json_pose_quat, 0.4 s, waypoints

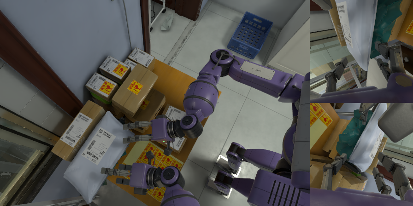R 627 230 307, 74 47 -48, 41 26 87, 90. L 619 391 307, 82 35 -45, -42 -18 -89, 90. Camera 455 351 1172, 18 -31 -93, -86 -51 0
{"right": {"position": [0.627, 0.230, 0.307], "rotation": [0.244, 0.413, 0.756, 0.445], "gripper": 0.090}, "left": {"position": [0.619, 0.391, 0.307], "rotation": [0.436, -0.711, 0.471, -0.288], "gripper": 0.090}}

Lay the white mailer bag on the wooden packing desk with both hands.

{"right": {"position": [0.674, 0.260, 0.277], "rotation": [0.246, 0.413, 0.755, 0.446], "gripper": 0.050}, "left": {"position": [0.670, 0.413, 0.278], "rotation": [0.429, -0.711, 0.477, -0.288], "gripper": 0.050}}
